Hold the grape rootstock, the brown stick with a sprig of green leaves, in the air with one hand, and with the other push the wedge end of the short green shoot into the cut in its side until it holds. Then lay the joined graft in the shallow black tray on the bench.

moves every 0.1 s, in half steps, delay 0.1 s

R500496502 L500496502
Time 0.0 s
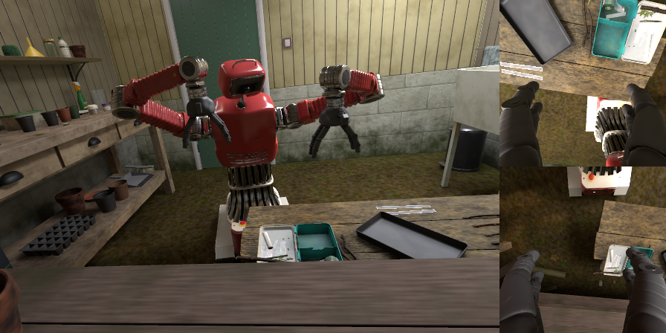C521 R456554466500600500600500505126t518426647i518574647m482574647r482426647e382517494 L564573460500600500400500495126t518574647i518426647m482426647r482574647e617533520

hold
hold
hold
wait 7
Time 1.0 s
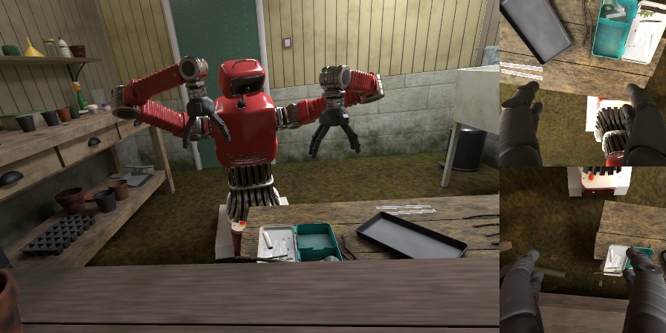C521 R456554466500600500600500505126t518426647i518574647m482574647r482426647e382517494 L564573460500600500400500495126t518574647i518426647m482426647r482574647e617533520

hold
hold
hold
hold
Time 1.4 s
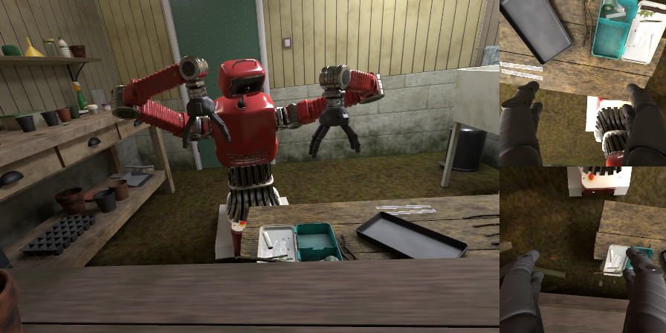C521 R456554466500600500600500505126t518426647i518574647m482574647r482426647e382517494 L564573460500600500400500495126t518574647i518426647m482426647r482574647e617533520

hold
hold
hold
R500498500 L498498500
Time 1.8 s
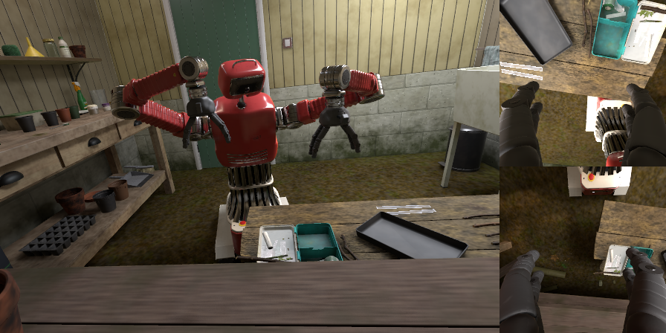C521 R456554466500600500600500505126t518426647i518574647m482574647r482426647e382517494 L564573460500600500400500495126t518574647i518426647m482426647r482574647e617533520

R498502498500496500500t500504500i500496500m500496500r500504500 L492502498498504500500t500496500i500504500m500504500r500496500
R496508492500492500500t500507500i500493500m500493500r500507500 L487504491498510500500t500493500i500507500m500507500r500492500
R495516486500486500500t500510500i500490500m500490500r500510500 L475510484496518500500t500490500i500510500m500510500r500490500
R495522480498482500500t500510500i500490500m500490500r500510500 L465514480494524498500t500490500i500510500m500510500r500490500
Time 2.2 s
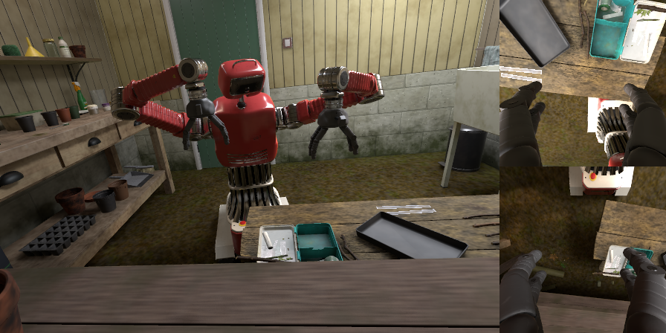C521 R456556465500600500600500509120t518432647i518568647m482568647r482432647e382518494 L562574459500600499400500500121t518568647i518432647m482432647r482568647e616533519

R494528474498476500500t500509500i500490500m500490500r500510500 L457518475492530498500t500491500i500511500m500511500r500490500
R492532471498472500500t500506500i500490500m500490500r500510500 L452520471492534500500t500494500i500511500m500511500r500490500
R490534467500470500500t500505500i500489500m500489500r500511500 L450522469492534500500t500495500i500511500m500511500r500489500
R488536467500470500500t500505500i500489500m500489500r500511500 L448522469492534498500t500494500i500511500m500511500r500489500e472500466
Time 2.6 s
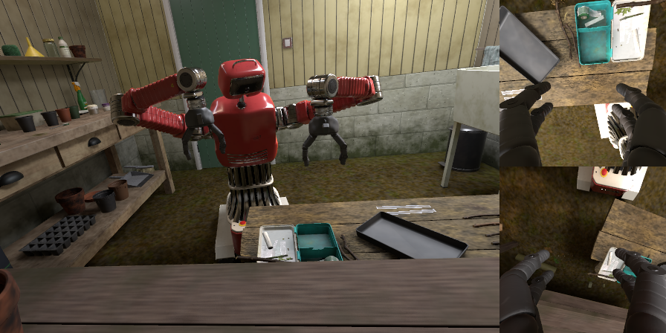C521 R454563459500600500596500527097t518443647i518555647m482555647r482445647e381523491 L553579452500600494403502523096t518557647i518445647m482445647r482555647e612534512

R488538465498468500500t500507500i500489498m500489498r500511498 L448522469492536498500t500493499i500511497m500511497r500489497e470500466
R490536465498470500500t500508499i500489493m500489493r500511493 L450522469492536500500t500492500i500511493m500511493r500489493e472504468
R492536465498470500500t500508500i500489489m500489489r500511489 L450524469492534500500t500492500i500511489m500511489r500489489
R490536467498470500500t500508497i500490487m500490487r500510487 L450522469490534499500t500492497i500510487m500510487r500490487
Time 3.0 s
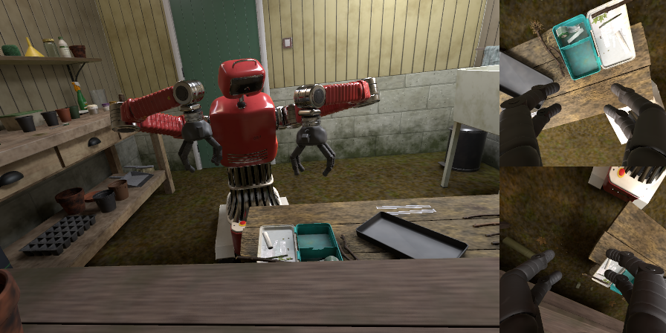C521 R452571451500600499587500549073t518451647i518540643m482540643r482460643e380529488 L542585445500599489412505547073t518549647i518460642m482460642r482540642e606534504

R490538467498470500500t500509493i500491490m500491490r500509490 L448522471490536499500t500491493i500510490m500510490r500490490
R492536465498468500500t500509490i500490494m500490494r500510494e500520492 L450522469492534500500t500491490i500510495m500510495r500490495
R490536465498468500500t500509488i500490498m500490498r500510498 L450522469492534498500t500491487i500510498m500510498r500490498
R490536465500470500500t500509490i500490499m500490499r500510499 L450522469492536498500t500491491i500510500m500510500r500489500
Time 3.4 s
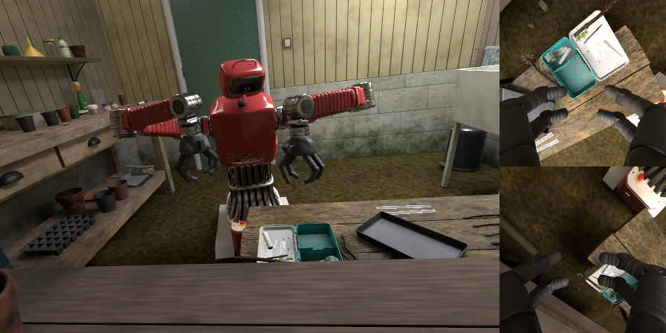C521 R450580443501600499573500568049t518463638i518528631m482528631r482472631e380535486 L530590438497599483427509568048t518537638i518473631m482473631r482528631e599537497

R490536467498470500500t500509494i500495500m500495500r500505500 L450520469490536499500t500491495i500505500m500505500r500495500e469508476
R490536465498468500500t500507498i500495500m500495500r500505500 L450522469490536499500t500493499i500505500m500505500r500495500
R490536467498470500500t500506500i500496500m500496500r500504500 L450522469492534500500t500494500
R490536465498470500500t500505500m500496500 L450524469492534500500t500495500
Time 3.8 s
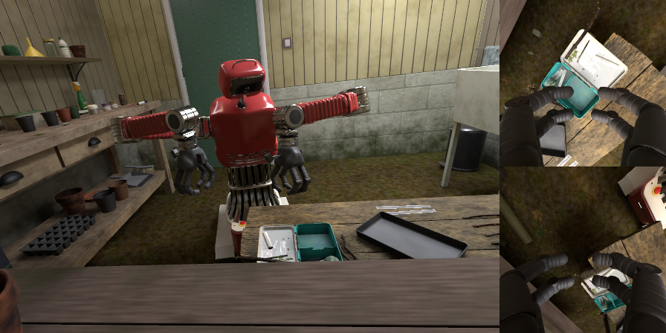C521 R448589436501600499556500583030t518474630i518520631m482520631r482480631e381540484 L519596431493597478448515584030t518526631i518481631m482481631r482520631e591539491

R490536465498468500500t500507500 L450524469492534498500t500493500
R490536467498468502500i500499500r500501500 L450522469492534498500t500499499i500501499m500501499r500499499
R490536467498470502500t500505500 L450520469490536499500t500497498i500506498m500506498r500494498
R490536465498470500500t500501499i500497499m500497499r500503499e511516491 L450522469490536499500t500499500i500499500m500499500r500500501
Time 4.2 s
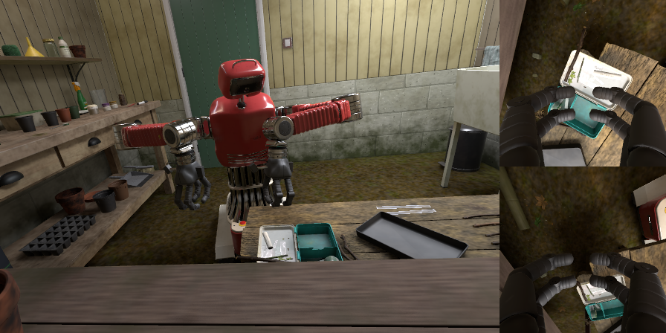C521 R446597428501600498535501594021t518481631i518517630m482517631r482483630e382546482 L508602423489596476472520594023t518521631i518482630m482482630r482518630e583543486

R490538465498470500500t500503498i500492497m500492497r500508497 L450522469492534500500t500497500i500502500m500502500r500498500
R490536465498470500500t500500499i500499500m500499500r500501500 L450528469492532500500i500497501m500497501r500503501
R492534467500470500500t500501501i500502501m500503501r500498501 L454544465492530500500t500499500
R492530471498472500500 L458560465494524500500
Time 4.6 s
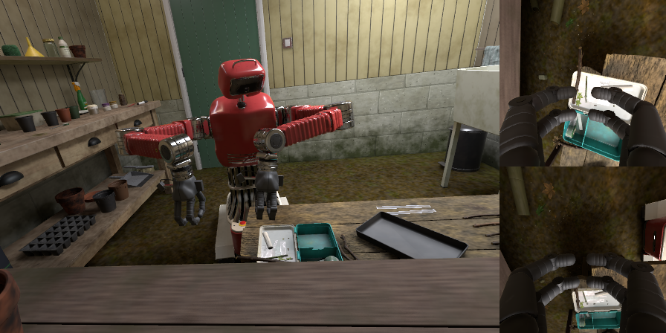C521 R444606420502600498513502599015t518483629i518513629m482513629r482487629e384550480 L497608416483595474496526597019t518518630i518483630m482483630r482517631e574548481

R493526476498476500500t500500501 L470566472496514500500
R493520480498482500500 L481562481
R497512486498488500500 L489550487
R498508492500492500500 L493534492
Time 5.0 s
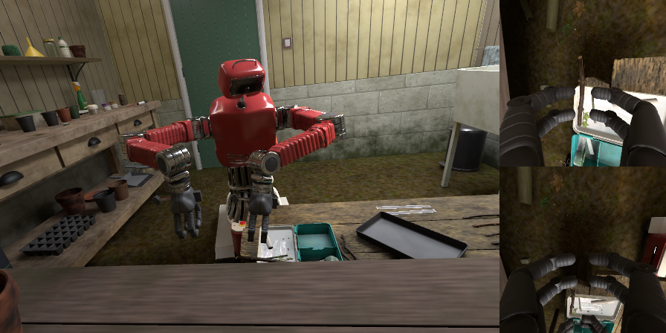C521 R442612415502600498497502600017t518483631i518516630m482517630r482484630e387554478 L492622410481595474505528596020t518518630i518482630m482482630r482518631e566557478

R498502496500494500500 L496516496
R500500498 L498504498
hold
hold
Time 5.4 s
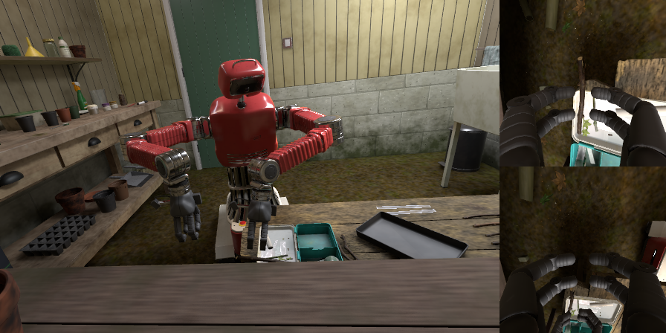C521 R442613414502600498493502600018t518483631i518516630m482517630r482484630e387555478 L491626409481595473505528596020t518518630i518482630m482482630r482518631e564560477

L500498502
hold
hold
hold
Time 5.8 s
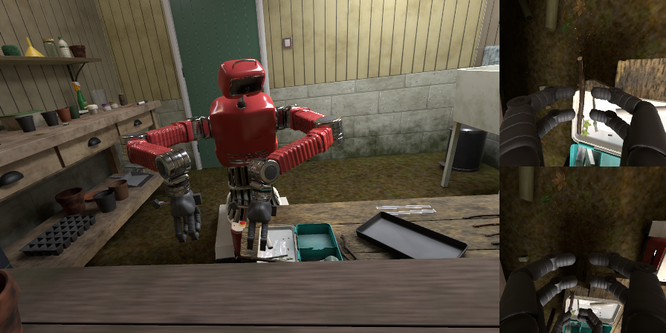C521 R442613414502600498493502600018t518483631i518516630m482517630r482484630e388555478 L491626409481594473505528596020t518518630i518482630m482482630r482518631e564560477

R498494502 L500494502
R498492502 L500492502
hold
hold
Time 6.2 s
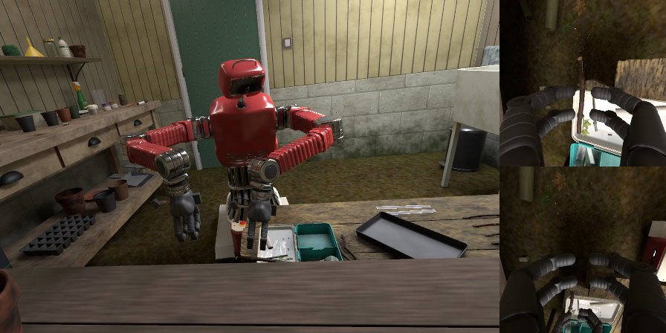C521 R442613414502600498493502600018t518483631i518516630m482517630r482484630e387555478 L491626409481595473505528596020t518518630i518482630m482482630r482518631e564560477

hold
L498508496502500500500
L496520492504500498500
L493532490504498498500
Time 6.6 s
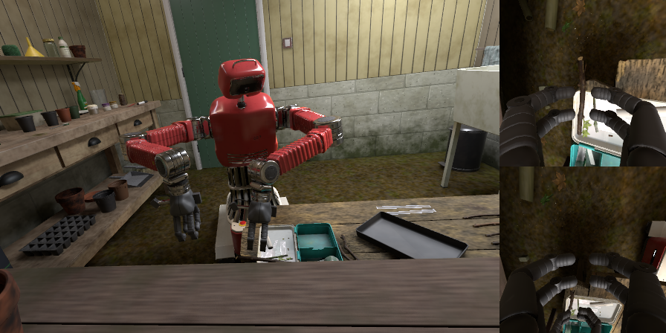C521 R442613414502600498493502600018t518483631i518516630m482517630r482484630e387554478 L491627408481595474505527596020t518518630i518482630m482482630r482518631e564561477

L493534490504498498500
L494530492
L496524494e486510499
L496512496
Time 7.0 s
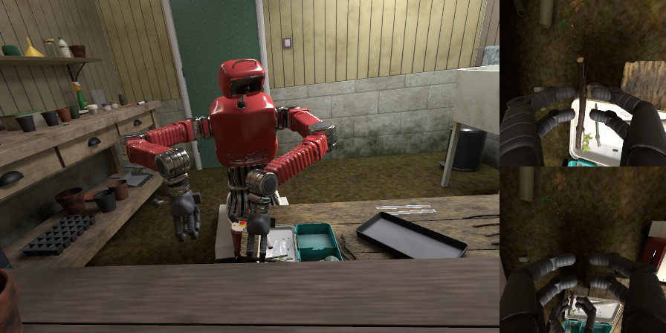C521 R442613414502600498493502600018t518483631i518516630m482517630r482484630e387554478 L489635406482596477504524597020t518518630i518482630m482482630r482518631e558565476

L498502498
hold
L500498502
hold
hold
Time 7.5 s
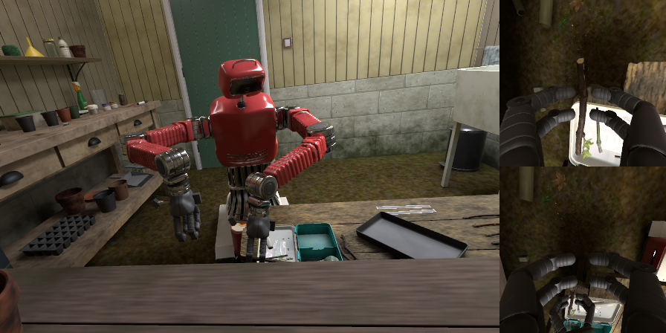C521 R442613414502600498493502600018t518483631i518516630m482517630r482484630e387554478 L489637406482596477504524597020t518518630i518482630m482482630r482518631e557565476

Lt500498500i500502500m500502500r500498500
Lt500495500i500505500m500505500r500495500
Lt500495500r500495500
Lt500496500i500505500m500505500r500495500
Lt500497500i500505500m500505500r500495500
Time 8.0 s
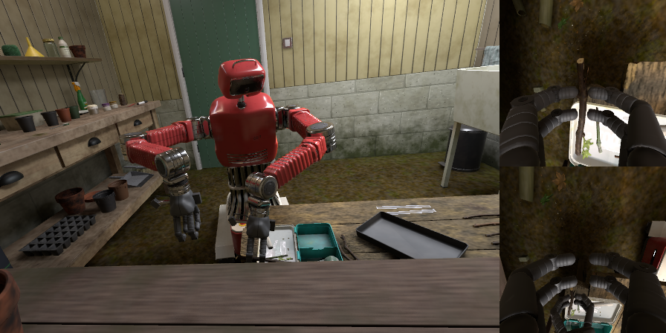C521 R442613414502600498493502600018t518483631i518516630m482517630r482484630e387554478 L489637406482596477504524597012t518513630i518486630m482486630r482514631e557565476

Lt500500501i500501500m500505500r500495500
Lt500501500m500501500r500499500
Lt500499498i500504497m500503497r500496497
Lt500496497i500508496m500507496r500493495
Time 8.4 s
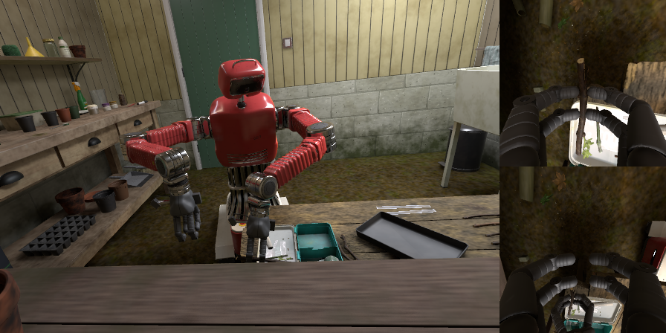C521 R442613414502600498493502600018t518483631i518516630m482517630r482484630e387554478 L489636406482596477504524597010t518513631i518487631m482489631r482512632e557565476

hold
R502496502 Li500506497m500506497
R504496502496500496500 L500492500i500505498r500494497
R506494502494502492500 L500486500
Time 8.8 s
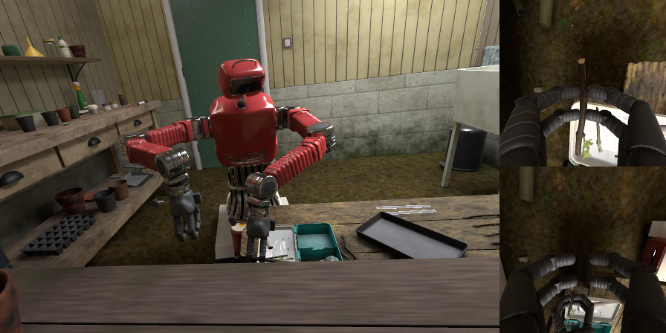C521 R442613414503600498493503600018t518483631i518516630m482517630r482484630e387554478 L489636406482596477504524597007t518513630i518489630m482490630r482511630e557565476

R508492504491506487500 L500480502
R514492507487506481500e465504518 L500476502r500493496
R516492507483506475500e456508523 L500470502i500506497m500506497
R518492507482508473500 L500466502
